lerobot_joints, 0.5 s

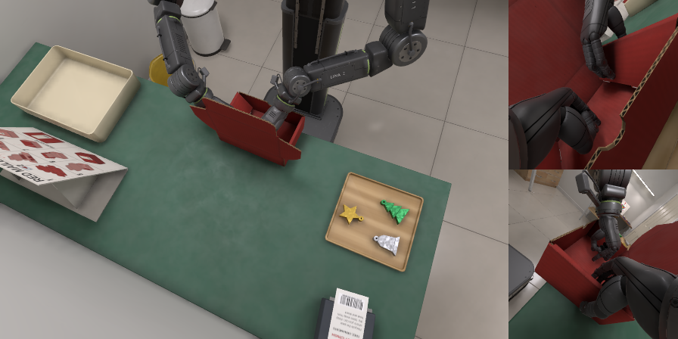R joints 21 36 -48 93 74 -58 -61, 401 -97 37, 1 6 -100, 3 100 6, 43, tips 13 19 105, 18 75 106, 3 73 105, -10 71 102, -23 62 92. L joints 3 23 -52 103 -12 -49 42, 389 23 13, 14 -6 -99, -91 38 -15, 0, tips 18 -37 68, 14 -42 105, 5 -36 62, -8 -34 55, -19 -32 50. Torso joints 847. Base. Camera 778 244 869, -29 -22 -93, -40 91 -9
{"right_j1.pos": 20.5, "right_j2.pos": 36.1, "right_j3.pos": -48.3, "right_j4.pos": 93.2, "right_j5.pos": 73.9, "right_j6.pos": -57.9, "right_j7.pos": -60.8, "right_grip.pos": 54, "right_thumb_x.pos": 12.5, "right_thumb_y.pos": 18.5, "right_thumb_z.pos": 104.5, "right_index_x.pos": 17.7, "right_index_y.pos": 75.2, "right_index_z.pos": 105.5, "right_middle_x.pos": 3.3, "right_middle_y.pos": 73.4, "right_middle_z.pos": 105.4, "right_ring_x.pos": -10.3, "right_ring_y.pos": 71.2, "right_ring_z.pos": 102.3, "right_little_x.pos": -22.5, "right_little_y.pos": 61.8, "right_little_z.pos": 91.6, "left_j1.pos": 2.7, "left_j2.pos": 22.8, "left_j3.pos": -52.1, "left_j4.pos": 103.5, "left_j5.pos": -12.3, "left_j6.pos": -49.2, "left_j7.pos": 41.9, "left_grip.pos": 0, "left_thumb_x.pos": 17.7, "left_thumb_y.pos": -37.3, "left_thumb_z.pos": 67.7, "left_index_x.pos": 14.2, "left_index_y.pos": -41.8, "left_index_z.pos": 105.1, "left_middle_x.pos": 4.8, "left_middle_y.pos": -36.2, "left_middle_z.pos": 62.1, "left_ring_x.pos": -8.4, "left_ring_y.pos": -33.6, "left_ring_z.pos": 55.2, "left_little_x.pos": -19.0, "left_little_y.pos": -32.5, "left_little_z.pos": 50.0, "t1.pos": 847.2, "forward.pos": 0.0, "left.pos": 0.0, "turn_left.pos": 0.0}

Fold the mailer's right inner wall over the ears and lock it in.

{"right_j1.pos": 21.2, "right_j2.pos": 36.1, "right_j3.pos": -48.7, "right_j4.pos": 92.6, "right_j5.pos": 73.7, "right_j6.pos": -59.0, "right_j7.pos": -61.0, "right_grip.pos": 48, "right_thumb_x.pos": 12.6, "right_thumb_y.pos": 23.2, "right_thumb_z.pos": 104.5, "right_index_x.pos": 17.7, "right_index_y.pos": 76.6, "right_index_z.pos": 105.6, "right_middle_x.pos": 3.2, "right_middle_y.pos": 72.4, "right_middle_z.pos": 104.9, "right_ring_x.pos": -10.3, "right_ring_y.pos": 71.4, "right_ring_z.pos": 102.4, "right_little_x.pos": -22.6, "right_little_y.pos": 61.9, "right_little_z.pos": 91.7, "left_j1.pos": 3.0, "left_j2.pos": 22.5, "left_j3.pos": -52.2, "left_j4.pos": 102.2, "left_j5.pos": -12.2, "left_j6.pos": -48.8, "left_j7.pos": 41.9, "left_grip.pos": 0, "left_thumb_x.pos": 18.2, "left_thumb_y.pos": -37.3, "left_thumb_z.pos": 68.6, "left_index_x.pos": 12.2, "left_index_y.pos": -54.6, "left_index_z.pos": 107.0, "left_middle_x.pos": 4.8, "left_middle_y.pos": -36.2, "left_middle_z.pos": 62.1, "left_ring_x.pos": -8.3, "left_ring_y.pos": -33.6, "left_ring_z.pos": 55.1, "left_little_x.pos": -19.0, "left_little_y.pos": -32.5, "left_little_z.pos": 50.0, "t1.pos": 846.6, "forward.pos": -0.1, "left.pos": -0.1, "turn_left.pos": 0.0}
